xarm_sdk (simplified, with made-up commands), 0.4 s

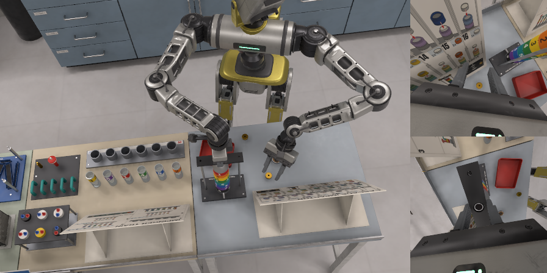R 502 -41 287, 1 -2 -100, -96 -29 0, 35. L 474 143 170, 52 -24 -82, -42 -91 0, 44. Base. Camera 1116 150 1625, -45 -17 -88, -21 97 -8
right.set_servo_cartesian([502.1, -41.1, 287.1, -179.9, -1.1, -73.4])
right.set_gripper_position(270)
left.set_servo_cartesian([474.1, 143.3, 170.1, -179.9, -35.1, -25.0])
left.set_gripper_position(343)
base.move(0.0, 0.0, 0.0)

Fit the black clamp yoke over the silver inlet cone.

right.set_servo_cartesian([502.0, -41.1, 278.1, -179.9, -1.1, -73.5])
right.set_gripper_position(194)
base.move(0.0, -0.1, 0.0)
